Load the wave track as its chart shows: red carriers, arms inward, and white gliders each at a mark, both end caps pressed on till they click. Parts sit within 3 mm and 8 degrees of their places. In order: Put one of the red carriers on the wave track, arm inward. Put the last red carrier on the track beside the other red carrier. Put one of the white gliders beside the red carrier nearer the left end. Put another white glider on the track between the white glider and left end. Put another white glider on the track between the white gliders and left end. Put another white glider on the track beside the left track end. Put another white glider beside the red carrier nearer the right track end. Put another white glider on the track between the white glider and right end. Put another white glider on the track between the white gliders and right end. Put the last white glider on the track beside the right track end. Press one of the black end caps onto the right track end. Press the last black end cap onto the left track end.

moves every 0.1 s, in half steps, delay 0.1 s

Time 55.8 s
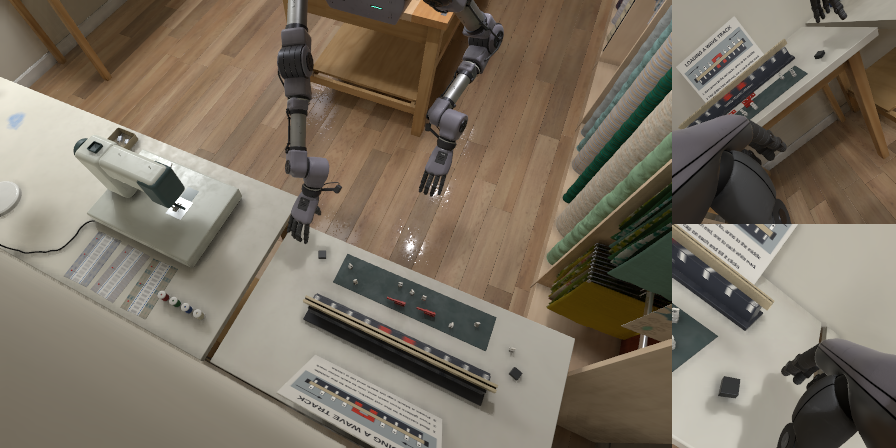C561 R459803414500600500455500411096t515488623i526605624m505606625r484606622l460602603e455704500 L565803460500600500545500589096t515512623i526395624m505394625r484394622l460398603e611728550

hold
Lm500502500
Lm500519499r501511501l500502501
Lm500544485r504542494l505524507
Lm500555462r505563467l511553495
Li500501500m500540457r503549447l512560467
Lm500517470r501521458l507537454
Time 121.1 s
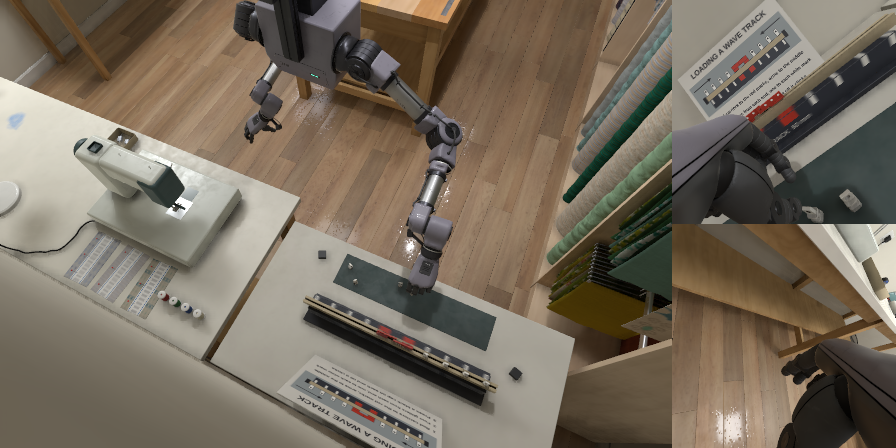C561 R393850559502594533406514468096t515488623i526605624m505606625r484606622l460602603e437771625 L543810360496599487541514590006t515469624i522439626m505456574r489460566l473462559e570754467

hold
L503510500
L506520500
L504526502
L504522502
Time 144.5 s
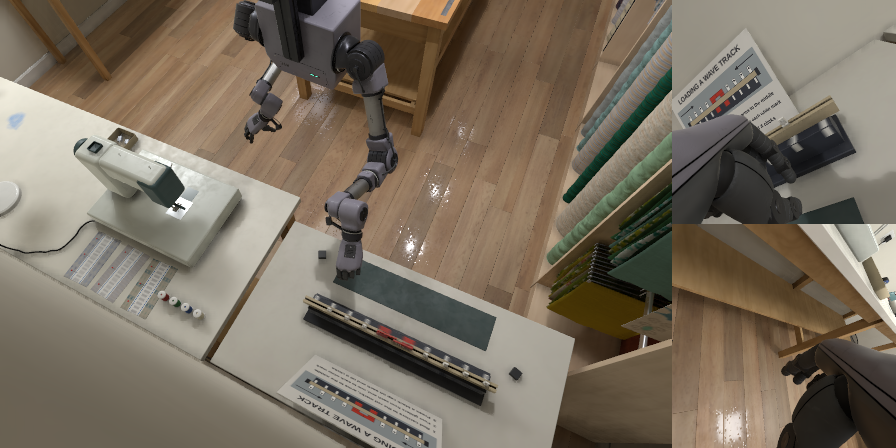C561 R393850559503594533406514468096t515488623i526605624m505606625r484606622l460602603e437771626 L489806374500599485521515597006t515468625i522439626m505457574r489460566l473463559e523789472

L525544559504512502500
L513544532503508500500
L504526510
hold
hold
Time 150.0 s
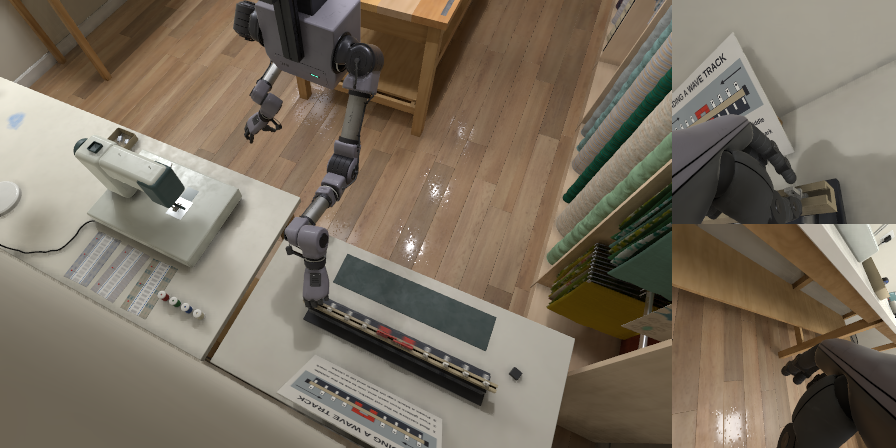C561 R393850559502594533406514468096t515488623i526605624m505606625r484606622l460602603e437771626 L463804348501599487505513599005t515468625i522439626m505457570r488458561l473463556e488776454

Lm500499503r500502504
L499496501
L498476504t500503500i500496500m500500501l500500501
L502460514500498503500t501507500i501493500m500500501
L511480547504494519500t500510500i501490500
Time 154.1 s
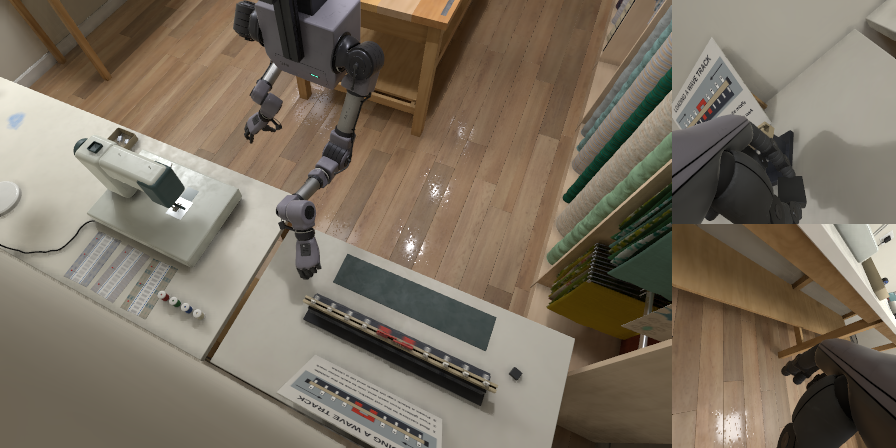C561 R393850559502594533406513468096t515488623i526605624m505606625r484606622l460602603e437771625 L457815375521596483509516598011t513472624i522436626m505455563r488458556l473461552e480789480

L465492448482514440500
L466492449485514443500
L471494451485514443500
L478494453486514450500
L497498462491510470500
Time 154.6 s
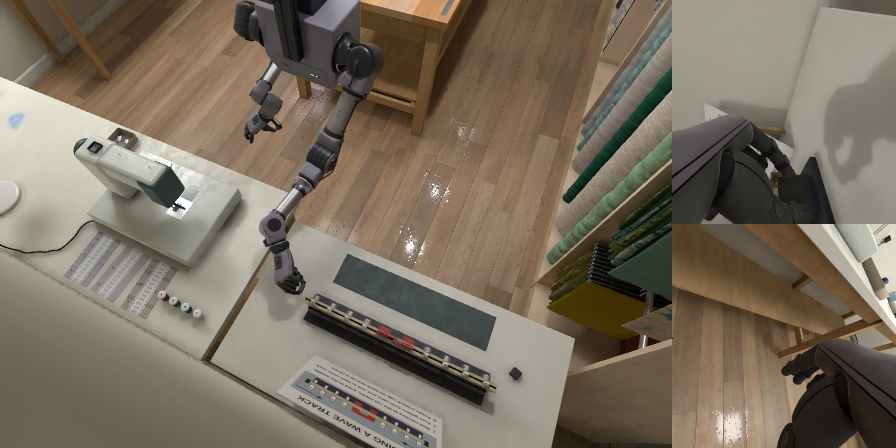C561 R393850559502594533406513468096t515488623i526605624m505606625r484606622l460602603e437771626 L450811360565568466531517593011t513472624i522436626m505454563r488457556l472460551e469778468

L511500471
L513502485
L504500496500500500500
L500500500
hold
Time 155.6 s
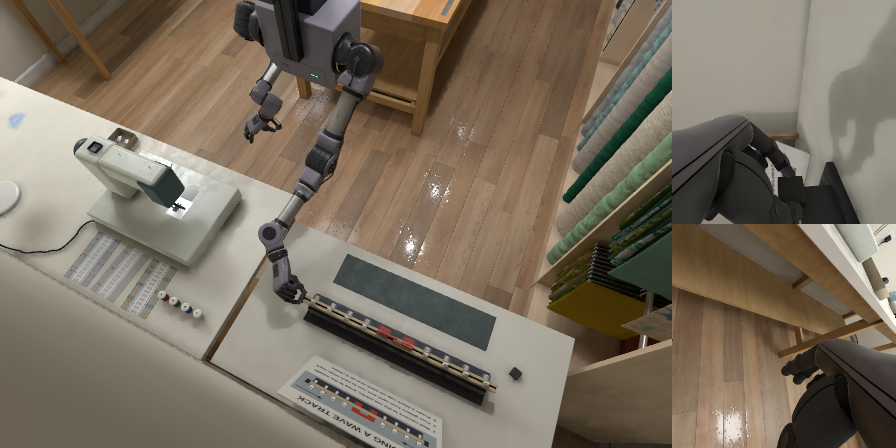C561 R393850559502594533406514468096t515488623i526605624m505606625r484606622l460602603e437771626 L451810353571558459536521591011t513472624i522436626m505454563r488457556l472460551e470774462

L510500493
L513500493
L517500492
L514500492
L514500492
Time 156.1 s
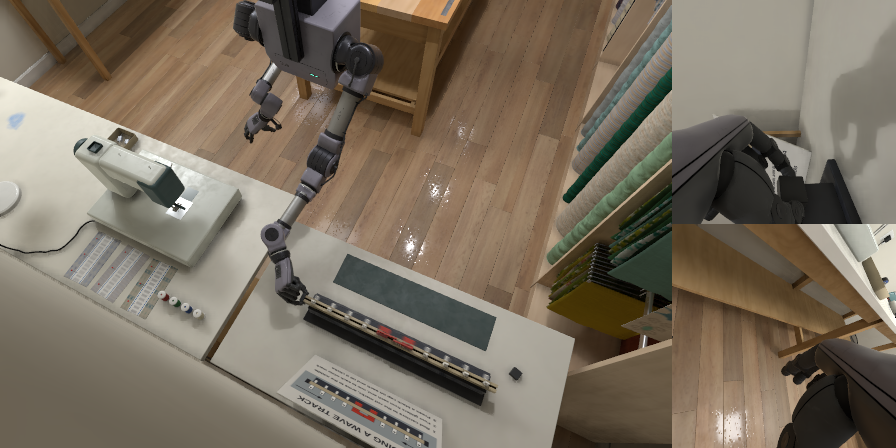C561 R393850559502594533406514468096t515488623i526605624m505606625r484606622l460602603e437771626 L453810353570558458536522591012t516472624i522436626m505454563r488457556l472460551e471775462

hold
hold
hold
L506500497t503477493
L499500501500500503500
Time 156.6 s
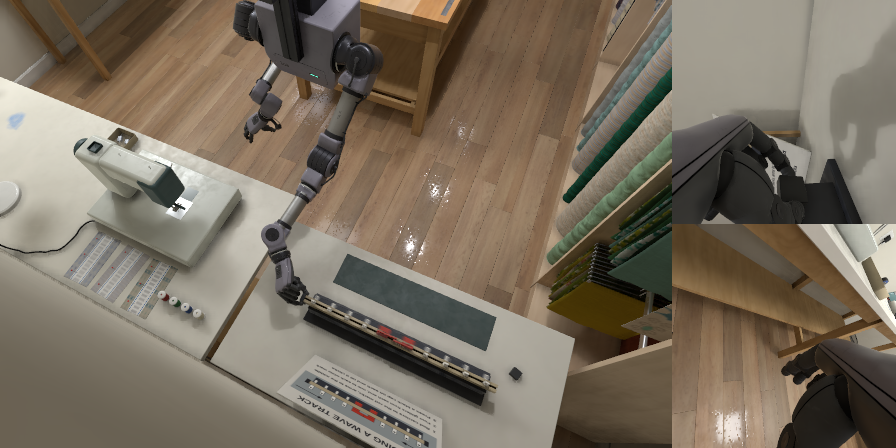C561 R393850559502594533406513468096t515488623i526605624m505606625r484606622l460602603e437771626 L453810352570558459536522591012t516472624i522436626m505454563r488457556l472460551e471775462

L497496503511506520500
L494494503520512536500
L494496503515510527500
L496498501505504512500
Lt507477493
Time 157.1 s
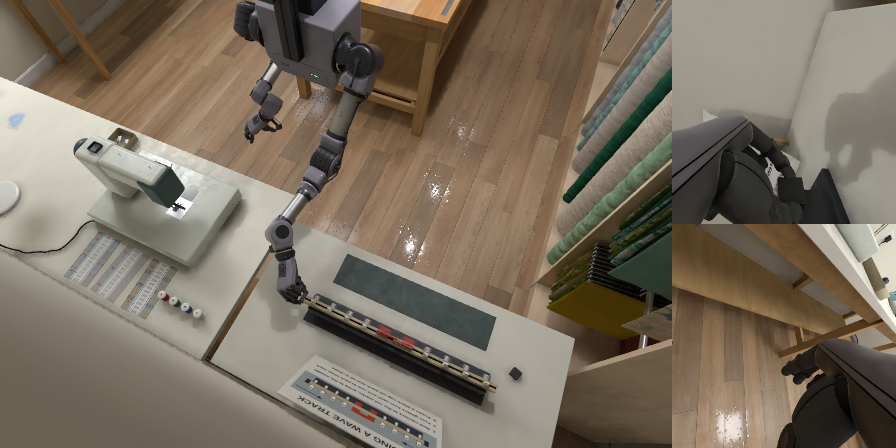C561 R393850559503594533406514468096t515488623i526605624m505606625r484606622l460602603e437771626 L452810353556573461537520591012t513472624i522437626m505454563r488457556l472460551e473778464

hold
hold
L496504501496498493500
L496506501492494486500
L496506501489494483500
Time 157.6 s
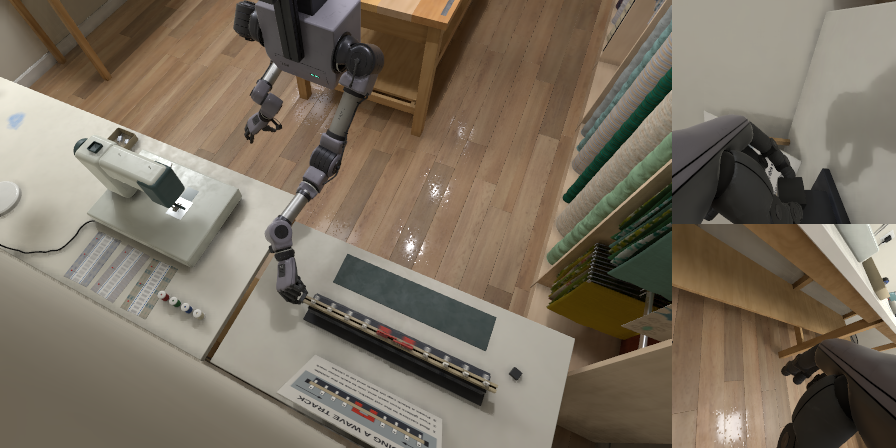C561 R393850559503594533406514468096t515488623i526605624m505606625r484606622l460602603e437771626 L452810353558571460537520591012t514473624i522437626m505454563r488457556l472460551e473778464

L497506500489494483500
L497504500
L497502500499500496500
L497500500499500499500
L499500499
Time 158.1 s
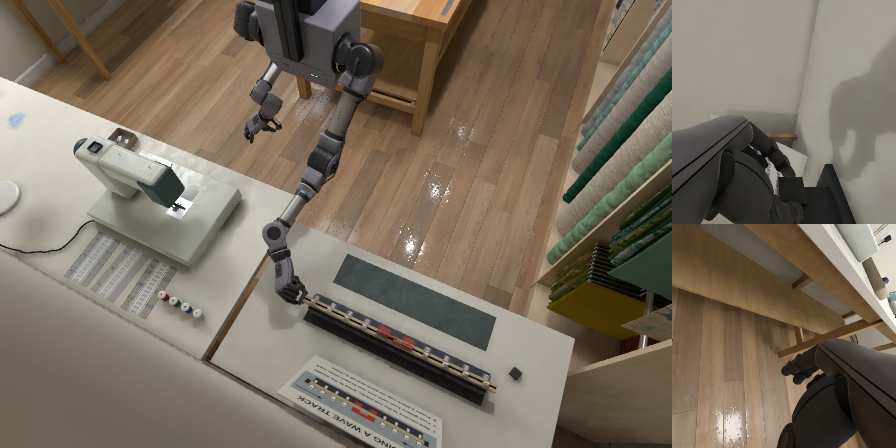C561 R393850559502594533406514468096t515488623i526605624m505606625r484606622l460602603e437771626 L452810353566563459536521591012t514473624i522437626m505454563r488457556l472460551e471776463

hold
hold
hold
L499500501501502499500
L497500503
L497500503501502499500
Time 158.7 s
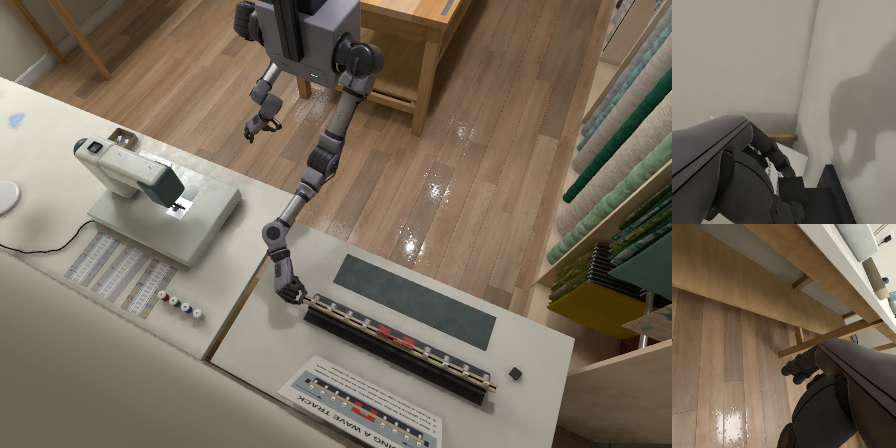C561 R393850559502594533406514468096t515488623i526605624m505606625r484606622l460602603e437771626 L452810353566562459537521591012t515473624i522437626m505454563r488457556l472460551e471776463

hold
hold
hold
L497500500500502492500
L497500500499504484500
L500498500499502487500
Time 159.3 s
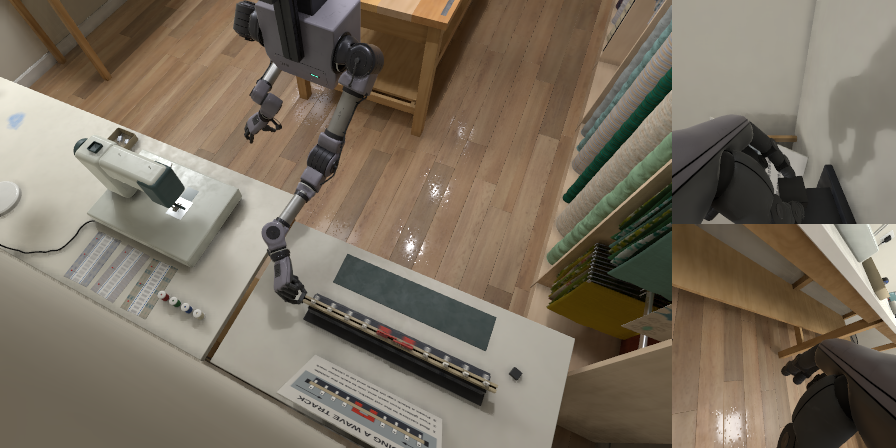C561 R393850559502594533406514468096t515488623i526605624m505606625r484606622l460602603e437771626 L451810353568561458538520590012t515473624i522437626m505454563r488457556l472460551e471776463

hold
L504500499
L506500497
L506500497
hold
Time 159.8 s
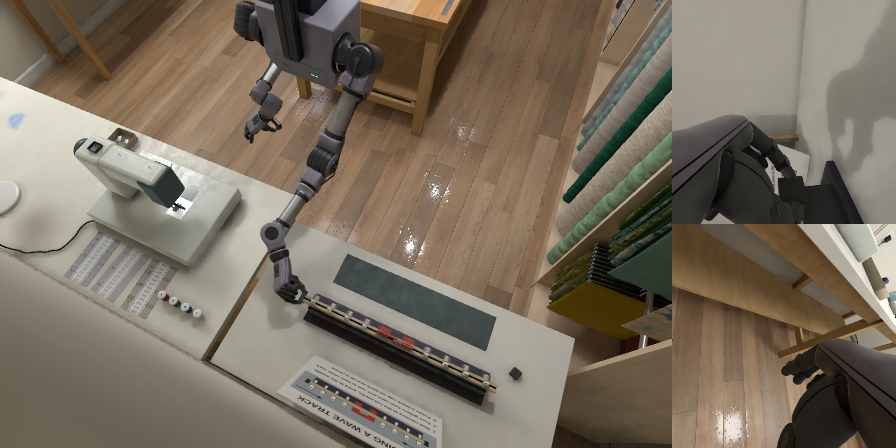C561 R393850559502594533406514468096t515488623i526605624m505606625r484606622l460602603e437771626 L452810353570557457540518590012t515473624i522437626m505454563r488457556l472460551e471775463

hold
hold
L503500497
L507500496499502499500
L509500495
L509500495
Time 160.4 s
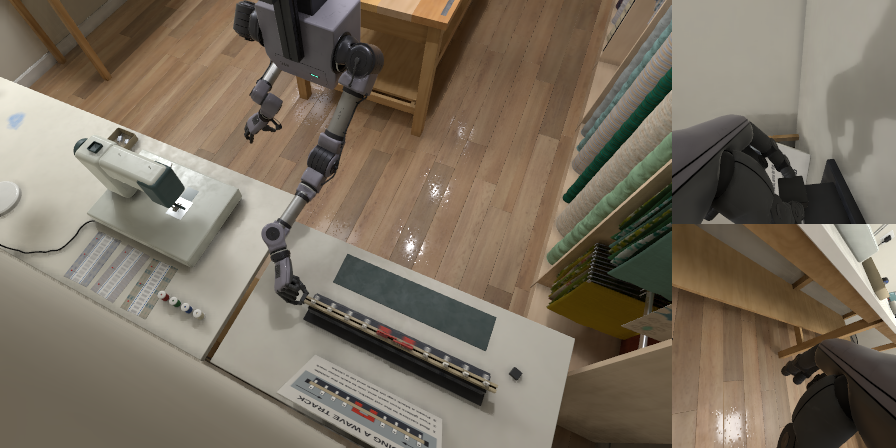C561 R393850559502594533406514468096t515488623i526605624m505606625r484606622l460602603e437771626 L453810353570556457540518590012t515473624i522437626m505454563r488457556l472460551e471776463

L509500495
L512500495
L510500493
Lt503476493i498521492
hold
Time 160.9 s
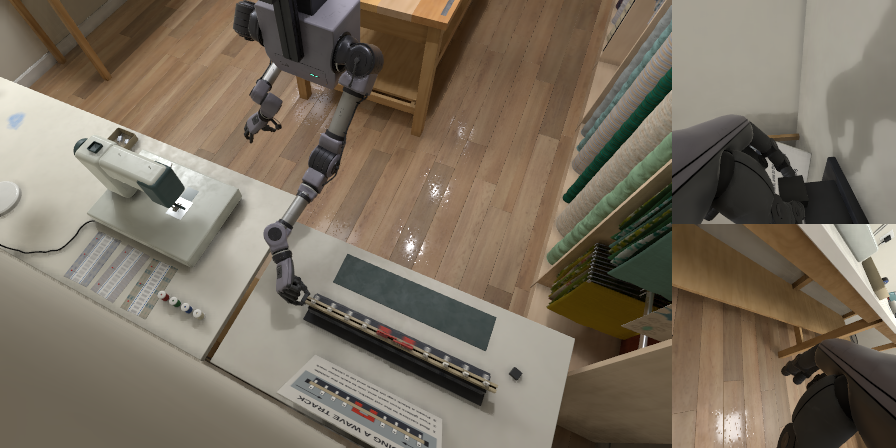C561 R393850559502594533406513468096t515488623i526605624m505606625r484606622l460602603e437771626 L454810352570557457541518590012t516473625i522437625m505454563r488457556l472460551e472776462

hold
L506500497
L500500500
L496500501
L493500501
L494500503
hold
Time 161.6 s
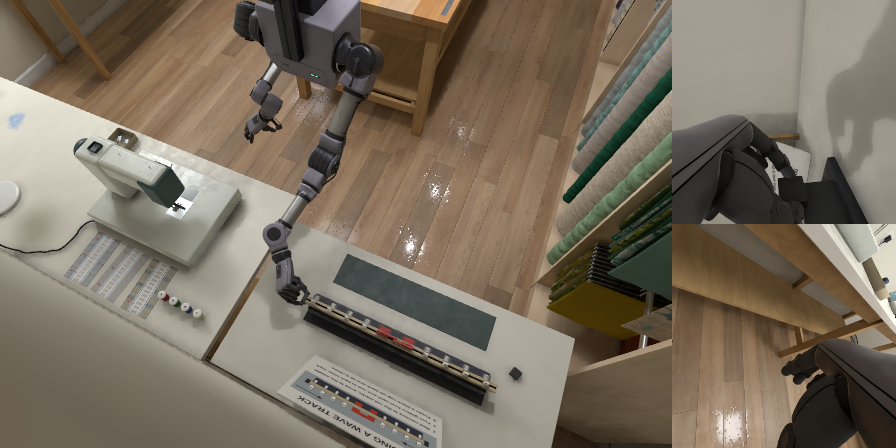C561 R393850559502594533406514468096t515488623i526605624m505606625r484606622l460602603e437771625 L454810352571556457541518590012t515473625i522436626m505454563r488457556l472460551e472776463

hold
Lt503482495i499517494
L497500500t501494499i500506499
Lt500501500i500499500
hold
Li500499500
Lt501500500i500499500
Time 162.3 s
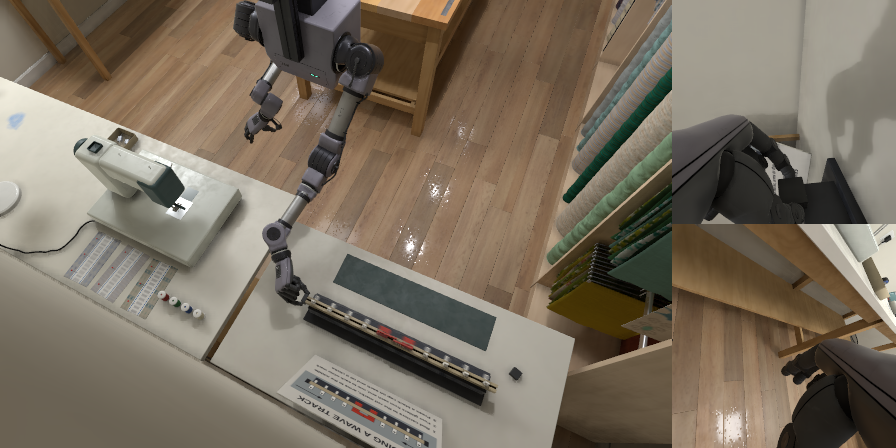C561 R393850559502594533406514468096t515488623i526605624m505606625r484606622l460602603e437771626 L453810352570556457541518590015t514475625i522434626m505454563r488457556l472460551e471776463

Lt500502500i500497500
Lt501506499i501494499m500501503r500501503l500501502
Lt501507499i501493499m500501506r500501505l501502505
Lt500504500r500501505l501502506
Lt500501500i500498500m500500506r500501506l500501505
Lt500499500m500500505r500501505l500500504
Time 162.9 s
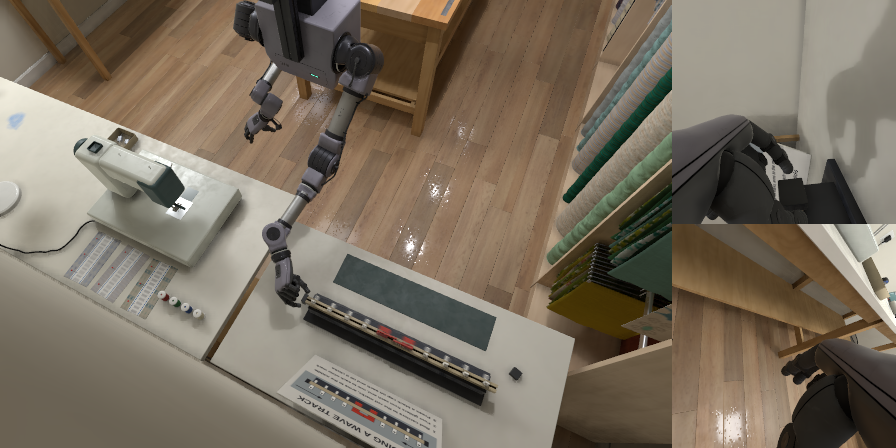C561 R393850559502594533406514468096t515488623i526605624m505606625r484606622l460602603e437771626 L453810352570556457541518589025t515481624i523427625m505456568r488458560l473462555e471776463

L499500501m500501505r500501504
L484496509
L471490522
L480472540
L509458554500502500500
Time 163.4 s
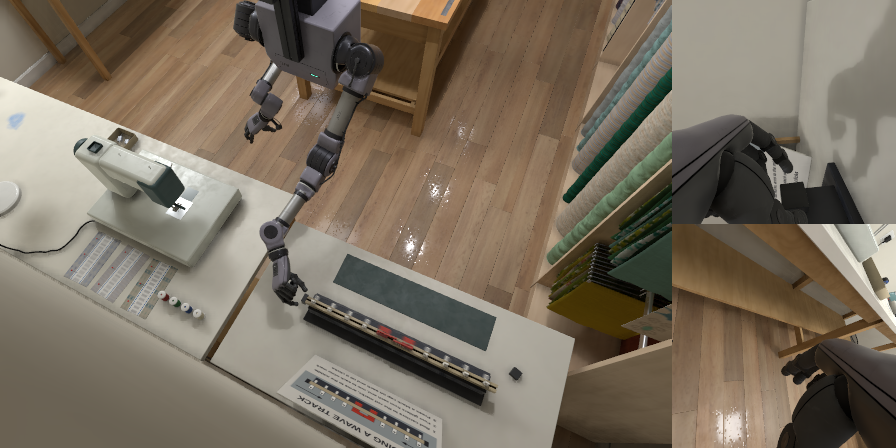C561 R393850559502594533406514468096t515488623i526605624m505606625r484606622l460602603e437771626 L450809354570556456541518589024t515480624i523427625m505457574r489460565l473462559e470776464

L556464552501504499500
L598480537501504499500
L621496521
L626508509499504499500
L627514504
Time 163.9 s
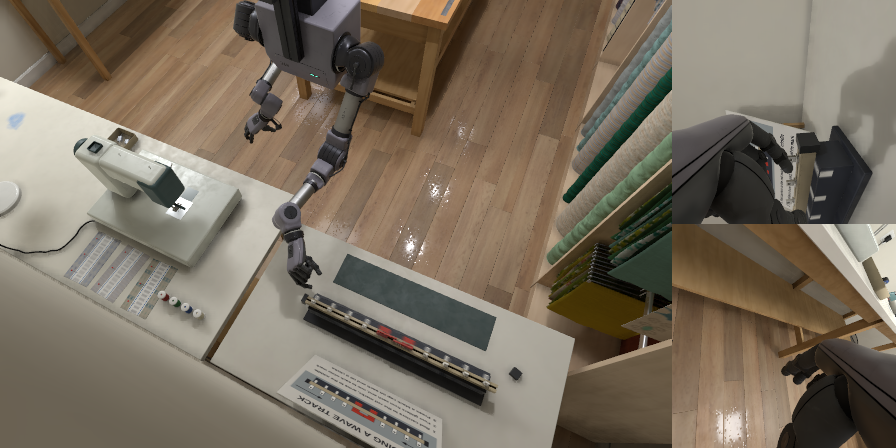C561 R393850559503594533406514468096t515488623i526605624m505606625r484606622l460602603e437771626 L466802366569557455544518588024t515480624i523427625m505457574r489460565l473462559e481789479

L627514504501504499500
L624514507501504499500
L626514506500504500500
L626514506500504500500
L627514504
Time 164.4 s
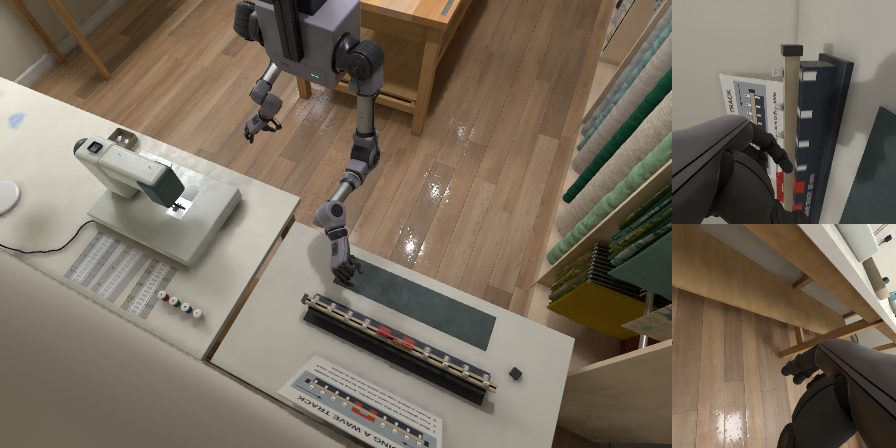C561 R393850559503594533406514468096t515488623i526605624m505606625r484606622l460602603e437771626 L500806368567557452548517586024t515480624i523427625m505457574r489460565l473462559e511795484

L626514506501504499500
L626516506
L623514506501504501500
L624514504501504501500
L627514504500504500500
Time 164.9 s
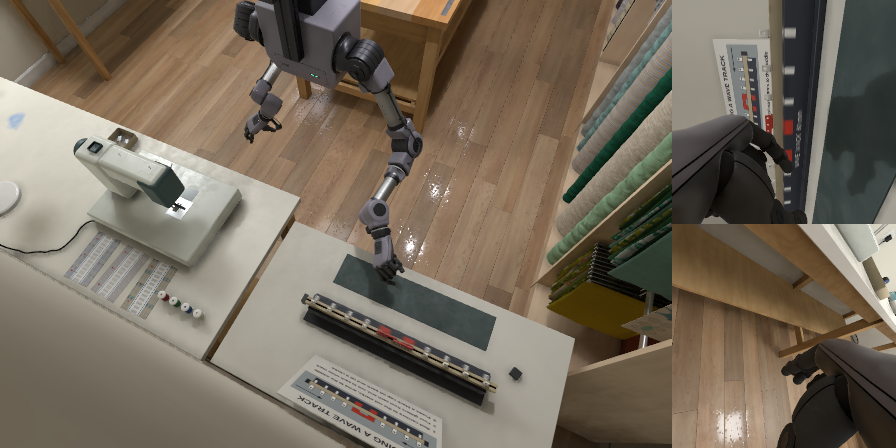C561 R393850559503594533406514468096t515488623i526605624m505606625r484606622l460602603e437771626 L534810369565557450551517584024t515480624i523427625m505457574r489460565l473462559e550785487

L624516504500504500500
L626516506500504500500
L617512506500504500500
L597510505501504501500
L571508502
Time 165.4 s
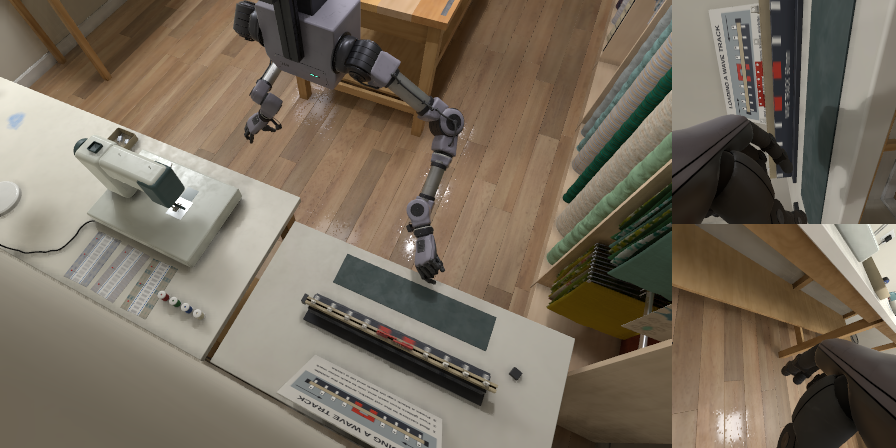C561 R393850559503594533406514468096t515488623i526605624m505606625r484606622l460602603e437771626 L567813371563556447554516582024t515480624i523427625m505457574r489460565l473462559e577757486

L540506501
hold
hold
hold
L500500500 B500501500
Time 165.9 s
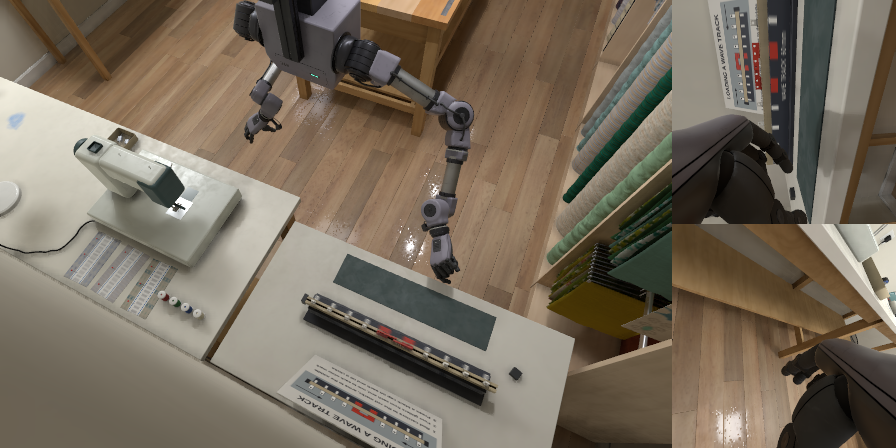C561 R393850559502594533406514468096t515488623i526605624m505606625r484606622l460602603e437771626 L577815372562557447555516582024t515480624i523427625m505457574r489460565l473462559e581749483

B501506499
B503515497
B506525495
B508536493
B510545491
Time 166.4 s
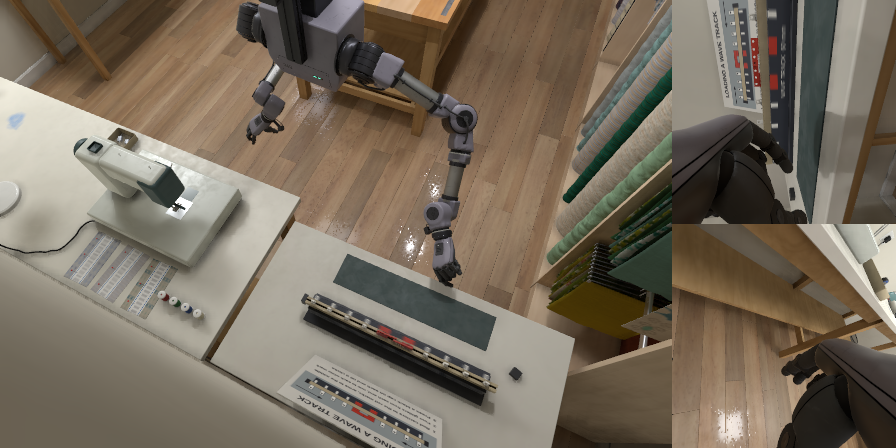C561 R397850556503594533406514469096t515488623i526605624m505606625r484606622l460602603e442771622 L579815367562557446556516581024t515480624i523427625m505457574r489460565l473462559e585749479

B512551490
B513557489
B514563488
B515565488
B515566487
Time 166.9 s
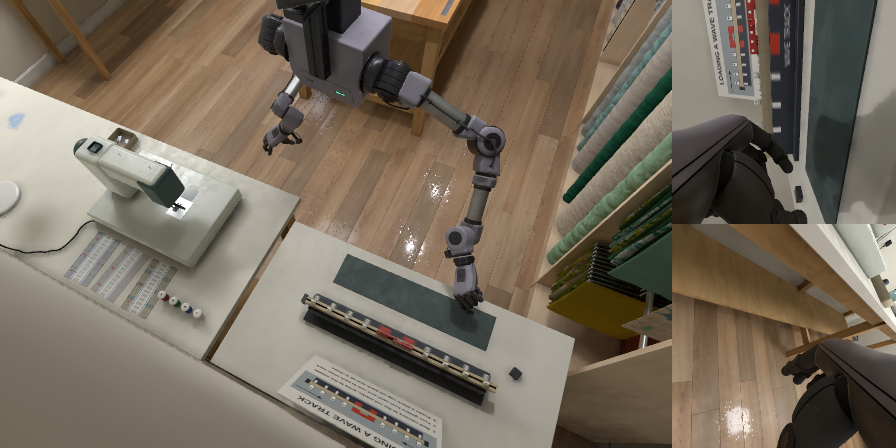C561 R419850538504594533405514473096t515488623i526605624m505606625r484606622l460602603e466771602 L594815342560557444559516579024t515480624i523427625m505457574r489460565l473462559e603749454

B515565487
B514561488
B514559489
B512552490
B510544491
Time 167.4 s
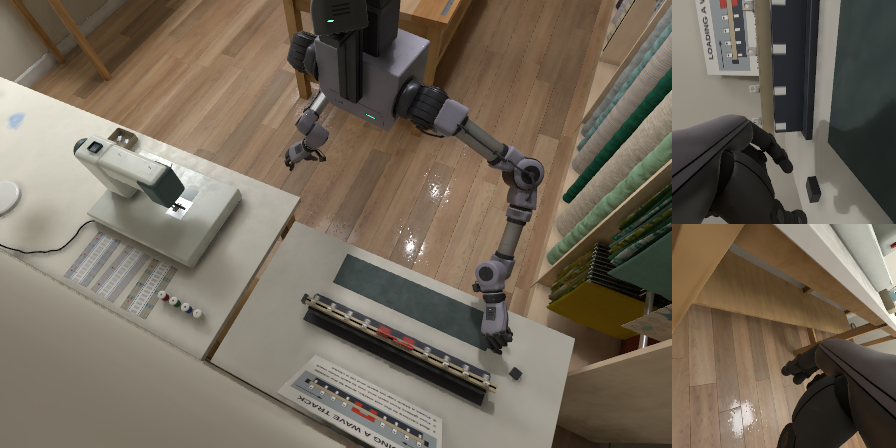C561 R444850515506594533404514477096t515488623i526605624m505606625r484606622l460602603e494771578 L610815312557557441562516577024t515480624i523427625m505457574r489460565l473462559e624749423

B508537493
B506526495
B503515497
hold
hold
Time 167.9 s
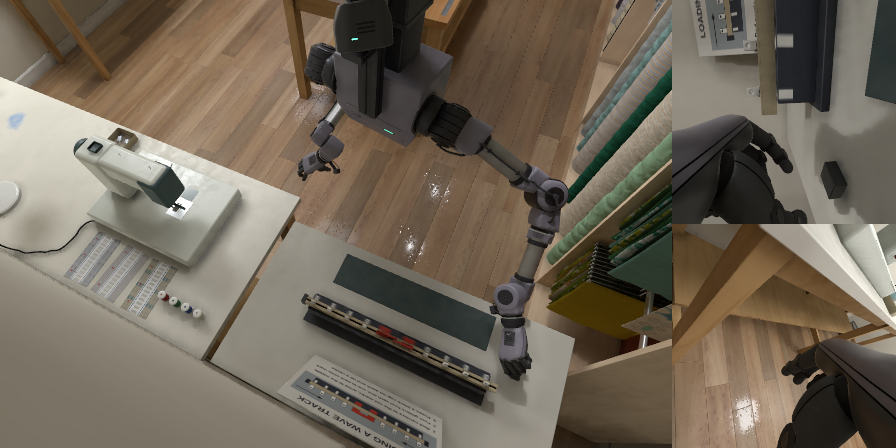C561 R457850503506594532403514479096t515488623i526605624m505606625r484606622l460602603e508771565 L617814296556557440564516575024t515480624i523427625m505457574r489460565l473462559e634749407

hold
hold
hold
hold
hold
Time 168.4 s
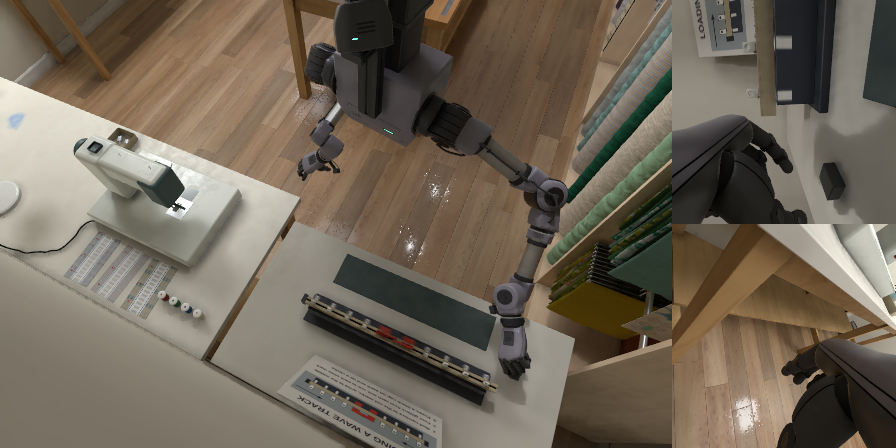C561 R456850503506594533403514479096t515488623i526605624m505606625r484606622l460602603e508771565 L617815296556557440564516575024t515480624i523427625m505457574r489460565l473462559e634749407

L499510499
L497520500
L496526501
L496522501500502500500
L497512500
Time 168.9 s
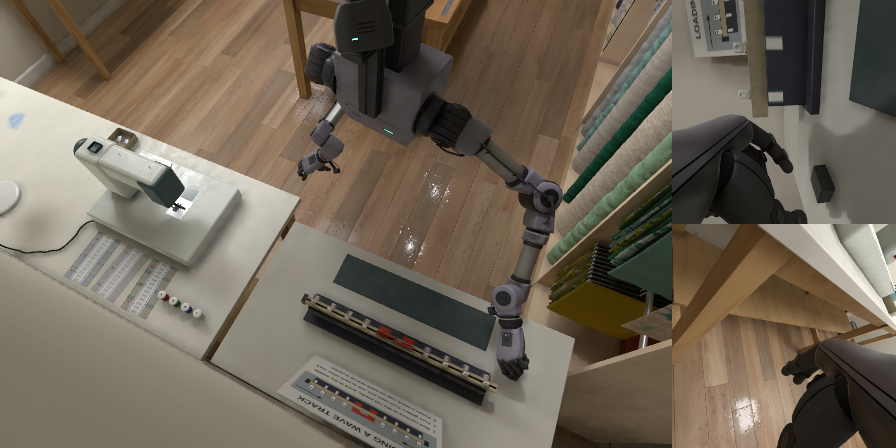C561 R456850503506594533403513479096t515488623i526605624m505606625r484606622l460602603e508771565 L616818296556557440564516575024t515480624i523427625m505457574r489460565l473462559e632755409

hold
L499500499
hold
hold
hold
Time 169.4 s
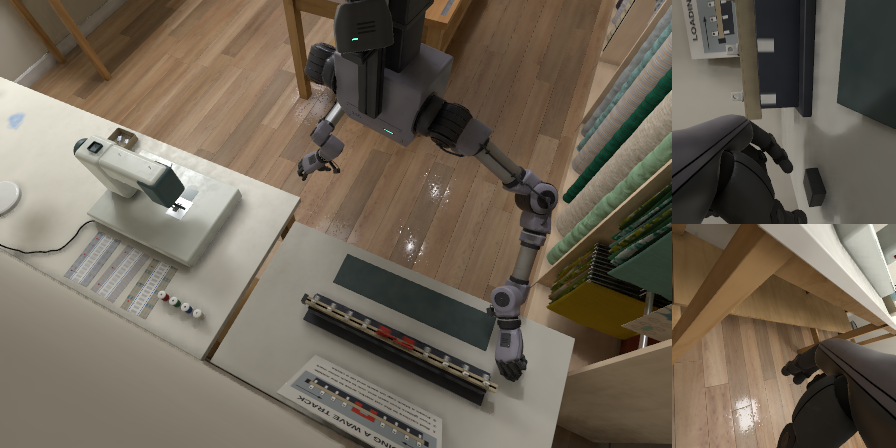C561 R456850503506594533403514480096t515488623i526605624m505606625r484606622l460602603e508771565 L616820296555558440565516574024t515480624i523427625m505457574r489460565l473462559e631757409

hold
hold
L499500501
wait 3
L501510499
L501520499t500499500i500501500
L501524501t500495500i500504500
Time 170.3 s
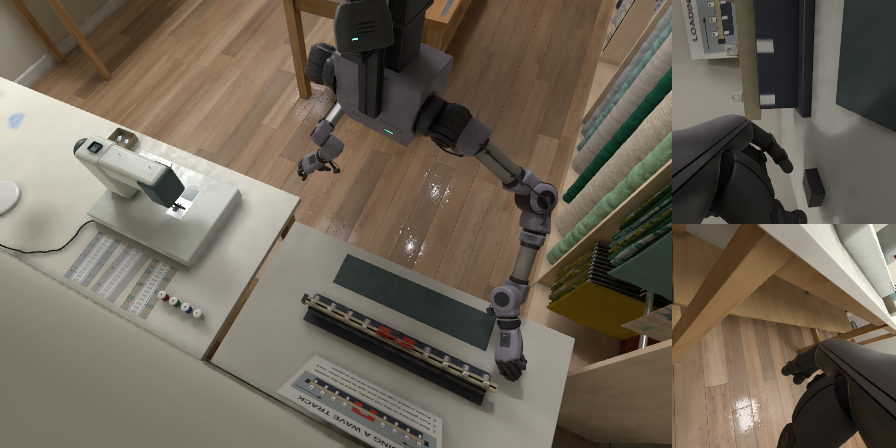C561 R456850503506594533403514479096t515488623i526605624m505606625r484606622l460602603e508771565 L616821296555557439565516574024t515480624i523427625m505457574r489460565l473462559e630758409

L500522503
L500514500t500496500i500504500
Lt500496500i500504500
Li500504500
Lt500496500i500504500
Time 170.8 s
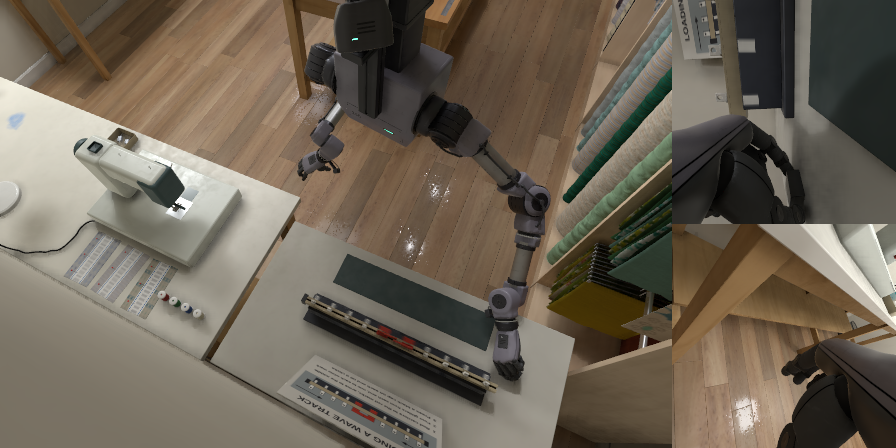C561 R456850503506594533403514480096t515488623i526605624m505606625r484606622l460602603e508771565 L616825296555557439565516574015t515475624i522432625m505457574r489460565l473462559e628762410

Lt500501500i500499500
L500496500t500493498i499507498m500500499
L502476496500498500500t501485496i499515495m500500497r500500497l500500497
L498454489500492503500t502479494i498520493
L489442477501478510500m500500497r500500497
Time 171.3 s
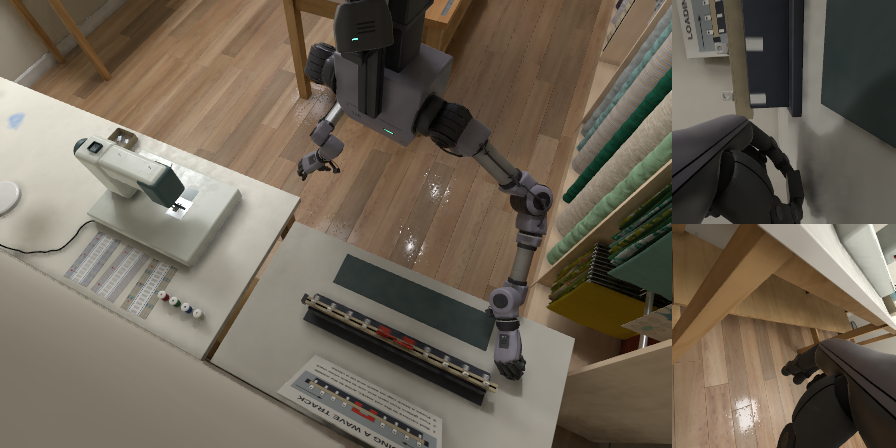C561 R456850504506594533403514479096t515488623i526605624m505606625r484606622l460602603e508771565 L616821296556558440564517575011t514472624i522435625m505457572r489460564l473462558e629760410

L480444467505464517500t504480494i499519493m500500497r500500497l500500498
L473444462506456521500m500500497l500500498
L472438458506452524500m500500497r500500497l500500498
L470434457508448526500
L470434457508446526500t505480494m500500497r500499497l500499498
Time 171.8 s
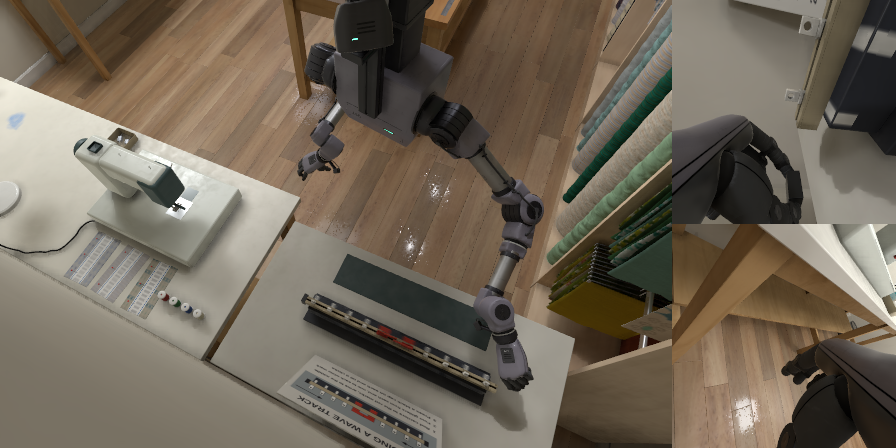C561 R456850503506594533403513479096t515488623i526605624m505606625r484606622l460602603e508771565 L611806287561571464530522593010t513471624i522435625m505457567r489460559l473462554e622764403

L472432461508444526500
L474432467508446526500m500500497r500499498l500499498
L481436474510458529500
L489444483511480536500
L497452491513500543500i498520493m500499499r500499499l500499499
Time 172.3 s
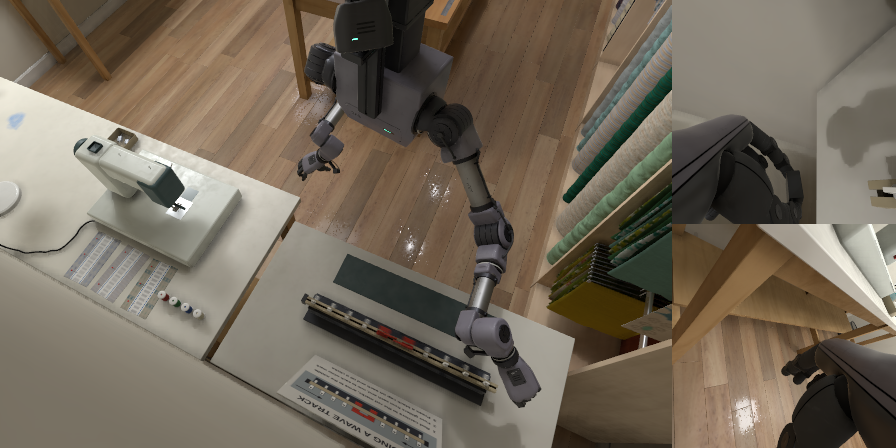C561 R456850503506594533403513479096t515488623i526605624m505606625r484606622l460602603e508771565 L604790279547588495483514597010t514471624i522435625m505456564r488458557l473461552e599767384

L502456496512514549500
L503458500512522551500
L503460500512526554500
L504462504511526556500
L505462506511524556500
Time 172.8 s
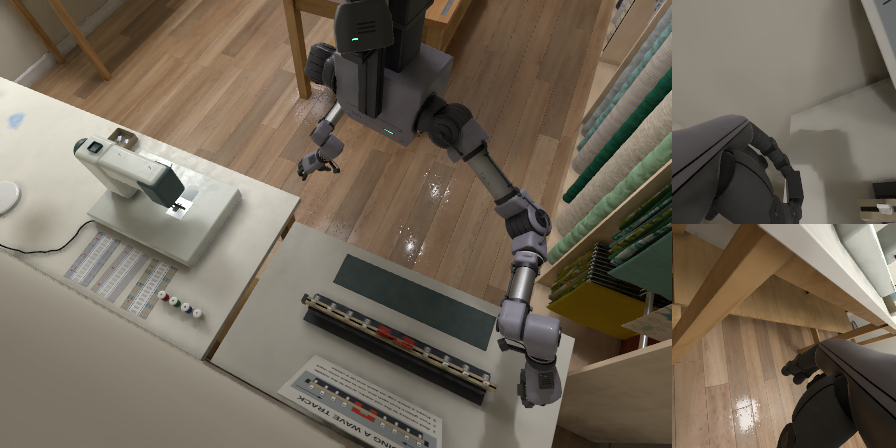C561 R456850503506594532403514480096t515488623i526605624m505606625r484606622l460602603e508771565 L603779279504600503497497600011t514471624i522436625m505456563r488457556l472460551e616747382

L507462507512522554500
L508462506512524557500
L508466506510522551500
L505474506508518544500t506480494
L504480504509516536500
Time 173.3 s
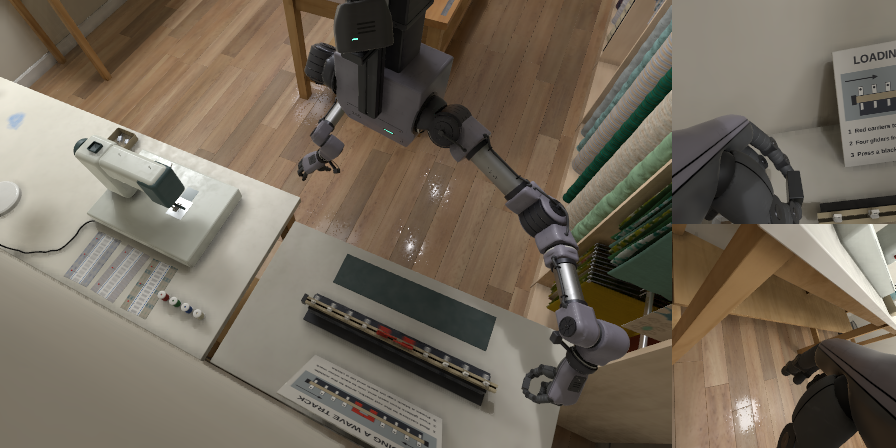C561 R456850503506594532403514480096t515488623i526605624m505606625r484606622l460602603e508771565 L603770282459590516521492598011t514472624i522436625m505456563r488457556l472460551e620733379

L498486504506514527500
hold
hold
L501502501
hold
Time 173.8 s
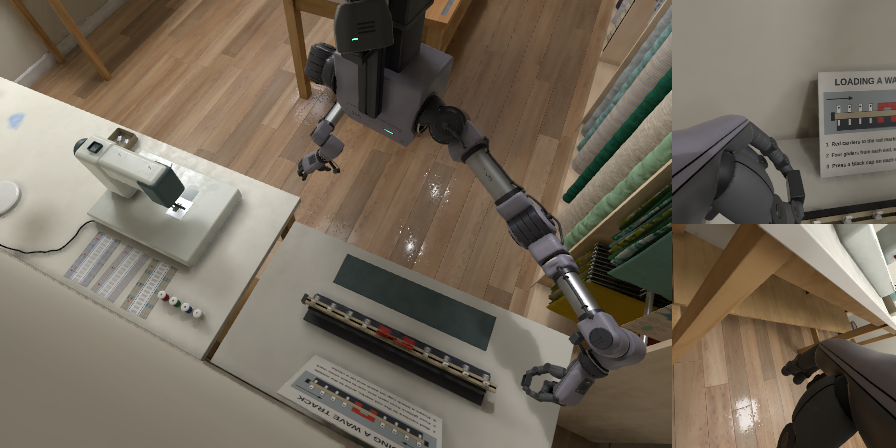C561 R456850504506594533403514480096t515488623i526605624m505606625r484606622l460602603e508771565 L603767283447582522529493595011t515472624i522436625m505456563r488457556l472460551e610732371

R500502500 L500502500
R500512500e500512500 L500510500e499510499
R500524500e500524500 L500524500e497522497
R500534500e500536500 L500536500e499534499
R500544500e500542500 L500544500e500542500
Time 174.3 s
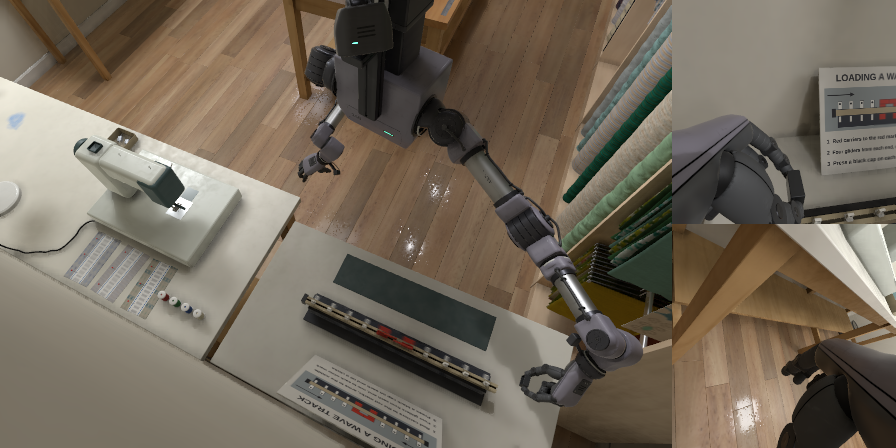C561 R456853503506594533403514479096t515488623i526605624m505606625r484606622l460602603e508773565 L603771283448582522529493595011t516472624i522436625m505456563r488457556l472460551e610734371

R500554500e500546497 L500554500e497546500
R500548500e500544497 L500548500e499542499
R500540500e500540500 L500540500e500540500
R500540500e500542500 L500540500e500542500
R500540500e500540500 L500540500e500540500
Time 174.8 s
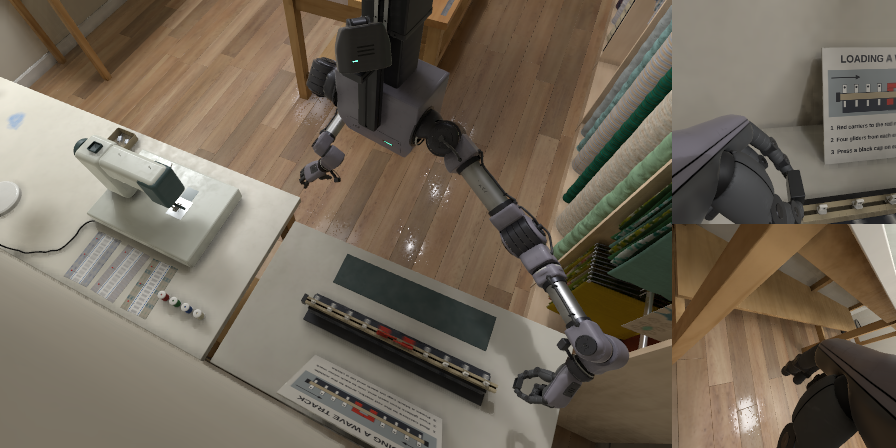C561 R456866503506594533403514480096t515488623i526605624m505606625r484606622l460602603e508785564 L603783283448582522529493595011t516472624i522436625m505456563r488457556l472460551e610746371

R500540500e500540500 L500540500e500540500
R500538500e500540500 L500538500t503479494e499538499
R500538500e500540500 L500538500e500540500
R500540500e500540500 L500540500e500540500
R500538500e500540500 L500538500e500538500
